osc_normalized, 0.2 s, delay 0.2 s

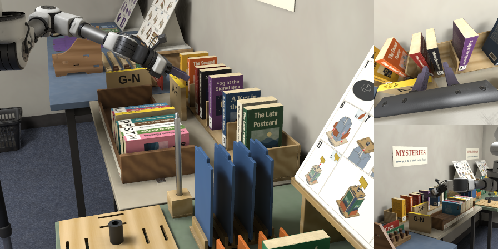R 790 58 164, 86 -1 -51, -2 -100 0, 36. Base. Camera 355 -1510 630, 25 89 -37, 96 -28 -2

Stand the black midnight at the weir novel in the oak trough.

[0.154, 0.000, -0.085, -0.001, -0.009, 0.002, 0.35, 0.000, 0.000, 0.000]
